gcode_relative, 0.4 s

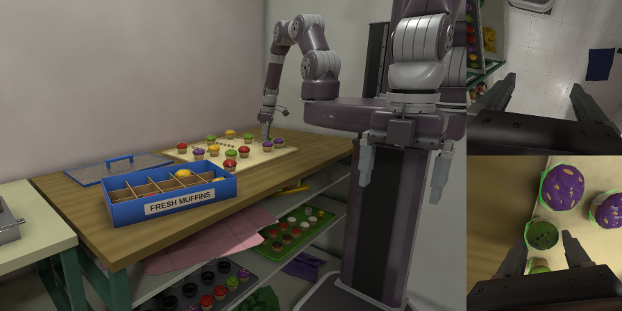R -125 -556 49, 6 -9 -99, 87 49 1, 59. L 465 174 173, 0 0 -100, 0 100 0, 94. Base. Camera 967 282 358, -69 -67 -28, -69 72 -2

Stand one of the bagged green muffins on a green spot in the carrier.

T1 G91 G1 X-0.2 Y-0.4 Z-1.0 A0.0 B0.0 C0.0 S56.5
